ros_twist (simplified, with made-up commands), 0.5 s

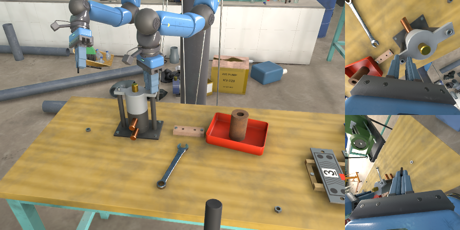R 609 -162 225, 58 34 -74, -18 -84 -52, 5. L 593 124 188, 0 0 -100, -48 -88 0, 20. Base. Camera 1307 555 662, -73 -36 -58, -43 90 -2

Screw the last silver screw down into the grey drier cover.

right_twist: {linear: {x: 0.000, y: 0.000, z: 0.000}, angular: {x: 0.00, y: 0.00, z: 0.00}}
right_gripper: {position: 0.000}
left_twist: {linear: {x: 0.000, y: 0.000, z: -0.001}, angular: {x: 0.00, y: 0.00, z: -1.28}}
left_gripper: {position: 0.000}
cmd_vel: {linear: {x: 0.000, y: 0.000}, angular: {z: 0.000}}
